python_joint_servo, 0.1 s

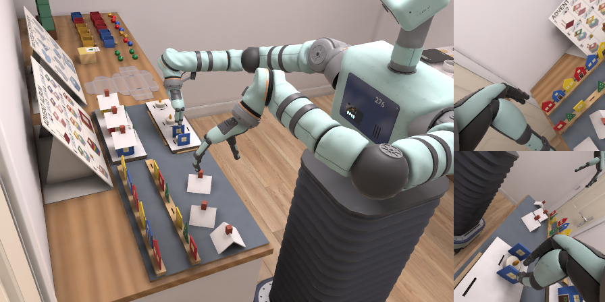R joints 24 64 -9 71 136 -108 -49, 429 -459 88, 0 0 -100, 19 98 0, 6, tips 12 26 105, 13 53 106, 6 36 61. L joints 96 36 -70 100 97 -108 118, 497 -4 283, 0 0 -100, -100 0 0, 81, tips 13 10 103, 18 -89 104, 3 -90 105. Torso joints 318. Base. Camera 813 634 849, -37 -70 -60, -91 41 8
right.servo_j([0.412, 1.121, -0.165, 1.246, 2.369, -1.888, -0.859])
right.gripper.move(0.006)
right.move_thumb(0.012, 0.026, 0.105)
right.move_index(0.013, 0.053, 0.106)
right.move_middle(0.006, 0.036, 0.061)
left.servo_j([1.683, 0.636, -1.227, 1.754, 1.688, -1.882, 2.066])
left.gripper.move(0.081)
left.move_thumb(0.013, 0.010, 0.103)
left.move_index(0.018, -0.089, 0.104)
left.move_middle(0.003, -0.090, 0.105)
torso.move(0.318)
base.move(0.000, 0.000, 0.000)

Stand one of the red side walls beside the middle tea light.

right.servo_j([0.408, 1.182, -0.150, 1.331, 2.395, -1.848, -0.747])
right.move_index(0.013, 0.052, 0.106)
right.move_middle(0.005, 0.036, 0.062)
left.servo_j([1.683, 0.637, -1.227, 1.755, 1.688, -1.882, 2.066])
